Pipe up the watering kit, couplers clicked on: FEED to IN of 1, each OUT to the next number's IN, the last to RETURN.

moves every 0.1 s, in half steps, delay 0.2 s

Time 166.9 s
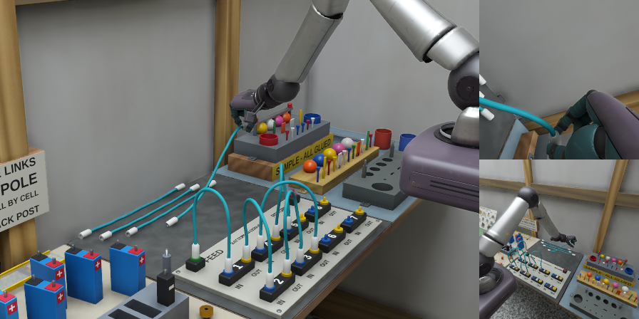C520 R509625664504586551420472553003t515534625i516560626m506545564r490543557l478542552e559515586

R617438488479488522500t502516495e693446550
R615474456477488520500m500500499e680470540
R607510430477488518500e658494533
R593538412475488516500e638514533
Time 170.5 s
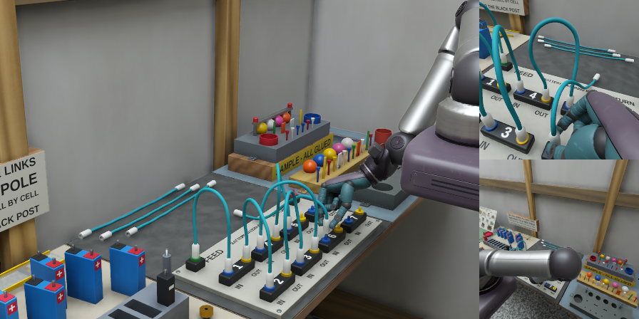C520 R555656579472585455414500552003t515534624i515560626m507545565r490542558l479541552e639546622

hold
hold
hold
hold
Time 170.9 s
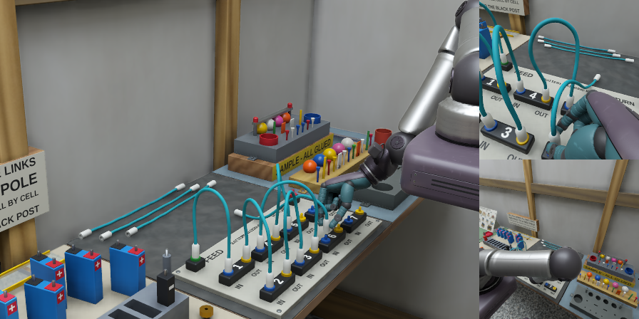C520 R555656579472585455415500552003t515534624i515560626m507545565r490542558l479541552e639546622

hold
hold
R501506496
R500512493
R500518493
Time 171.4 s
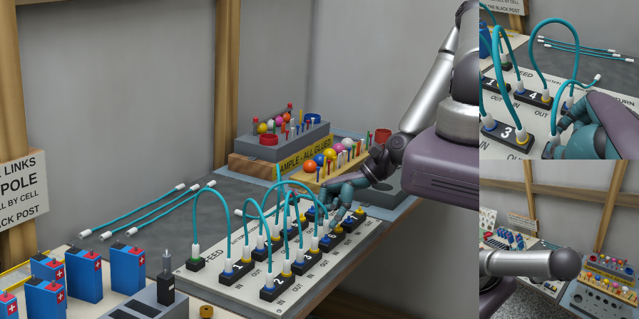C520 R555656579472585455415500552003t515534624i515560626m507545565r490542558l479541552e639546622

R499518494503500500500
R499512494515500494500
R499504494528502486500
R499500494539502482500
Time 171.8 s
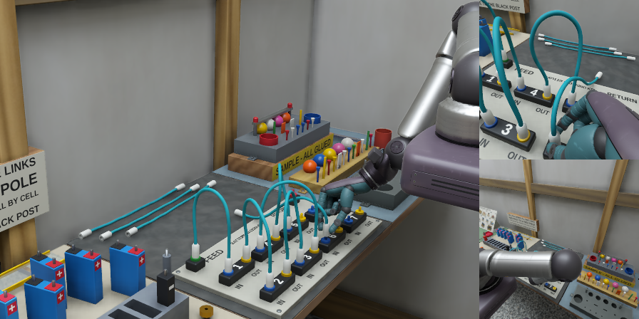C520 R555660578472586456415499552003t515534624i515560626m507545565r490542558l479541552e635548623

R499500494543502480500t500510497i502489497
R501500496544502478500t500512496i502488496m500500499r500500499l500501499
R501502496544502478500t499513496i502486496
R501502496544502478500t499514495i502485495m500500498r500501498
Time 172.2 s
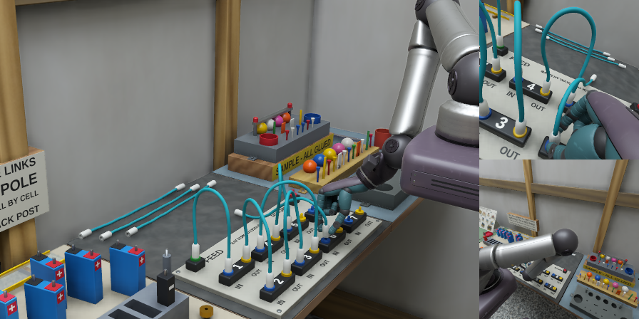C520 R555660578481595474415497552003t516534624i516560626m507545565r490542558l479541552e616541624

R502502497541502478500t500515495i503483495l500500499e386518479
R503502500529502484500t501515495i503482494
R503502500516500492500
hold
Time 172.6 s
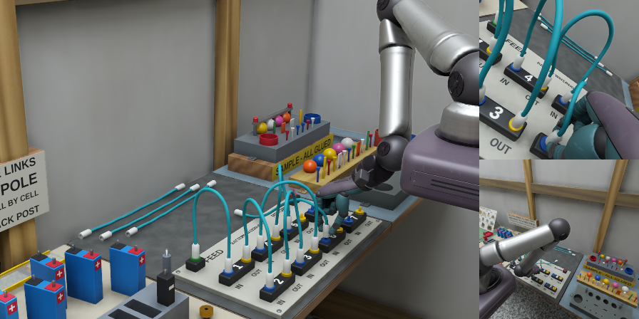C520 R555660578493600499415494552002t516535624i516560627m507545563r490543556l478542551e592541621

hold
hold
hold
R504504501t501524490i505473488m500500501r499500501l500500501
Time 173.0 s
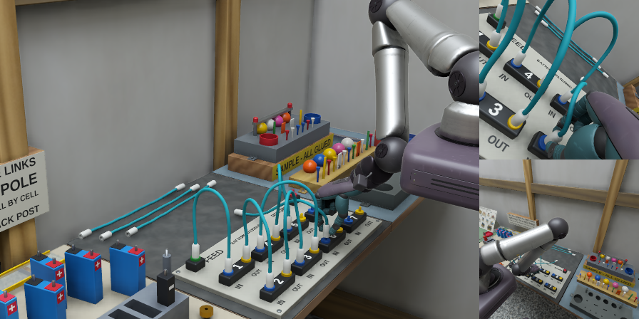C520 R555660578495600503414494551002t517535624i516560626m507545563r490543556l478542551e588542620

R503506500t503535482i508463479
R503512500t503536482i508462478
R503520500t503536482i508462478r500500499l501500500
R503526500m500500499
R504530501i508462478
R504528501
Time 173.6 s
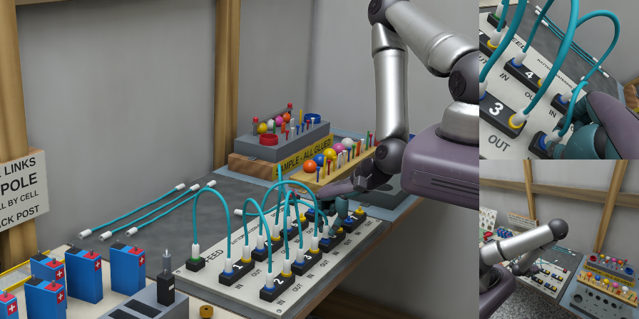C520 R555661578494600503414493551001t518536624i516559626m507545564r490543557l478542552e587543620

hold
hold
hold
R501506498t500532484i507465481l500500499
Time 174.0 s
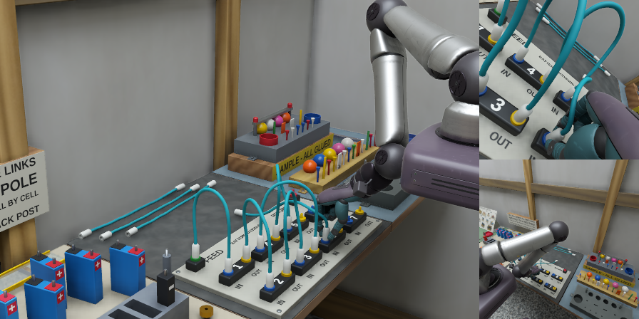C520 R555663578494600504415493552000t520536624i516559626m507545563r490543556l478542551e587546621

R501502498t498525489i505472487
R501496498t497519493i504477491
R501488498t497516495i503481493
Rt497513496i502483494
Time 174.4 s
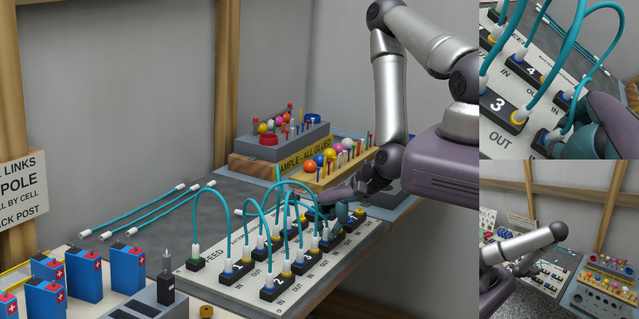C520 R555663578495600504415494552001t520536624i516559626m507545563r490543556l478542551e587546621

R500490497t497512497i501485495
Rt497511497i502486496
Rt497510497i501487496
hold
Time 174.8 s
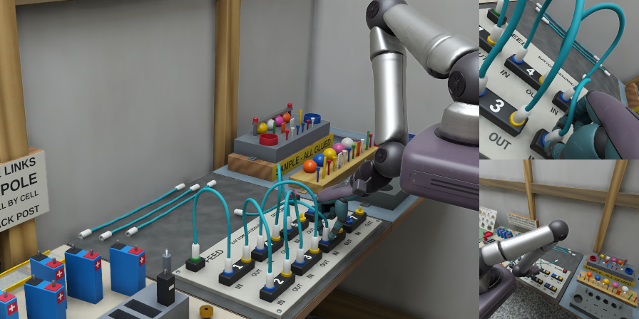C520 R555662578495600503415494552002t519535625i517560627m507545563r490543556l478542550e587545620

Rm500500501l500500501
R503492500t498509497i502488496r500500501
R505486504501494498500t497506498i501492497m500500502r500499502l501499502
R507476510504484495500t497499499i500500499m500499504r500499504l501498503
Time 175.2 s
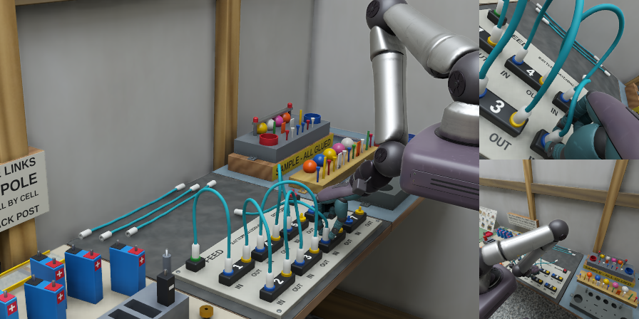C520 R555662578495600503415494552003t518534625i516560627m507545563r490543556l478542551e587545620

R511460528507472490500t497495499i499505499m500499506r500499505l501499504
R511450546508462489500t499493499i499507499r500499504l500499503
R504452565511458488500t500494500
R493460580512454491500t500498500m499500502r500500502l500500502
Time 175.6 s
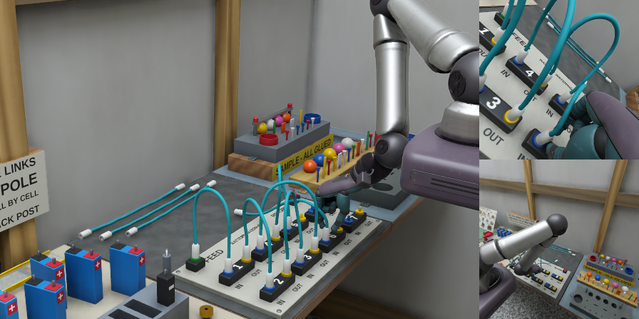C520 R556657582498600506408496540008t515530624i515563625m507544569r490541561l478540555e589531617

R476476585513454492500m499500502r500500502e549430472
R464490585514454495500i500499500m500500502r500500502e542462487
R448500579514454498500i500499500m500500502r500500502l501500502
R438504573514454501500m500500502
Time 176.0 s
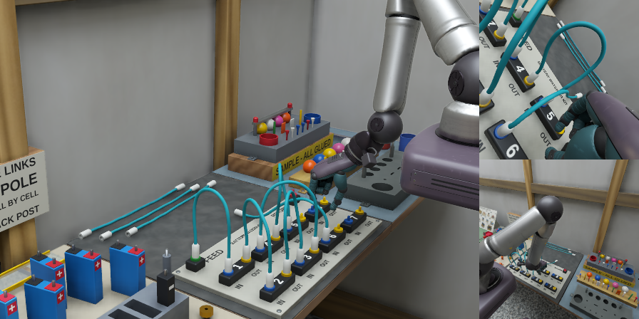C520 R554652595501599512401499516012t515528624i515566625m506543571r490541563l478540557e595518612

R431506566518454503500m500500502
R426508559518456506500m500500502r500499501l500499501
R424508555520456507500
R420510550518456509500
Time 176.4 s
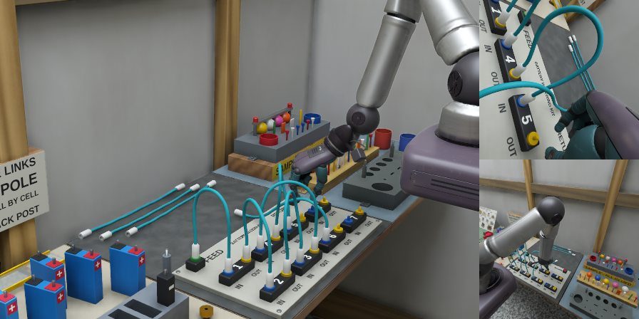C520 R541653609495597522401498485011t515528624i515566625m506543574r490541565l479539559e600519613

R418510546520458510500
R416512542520458513500
R415514536523458512500e546602545
R414518531525460514500e577648550
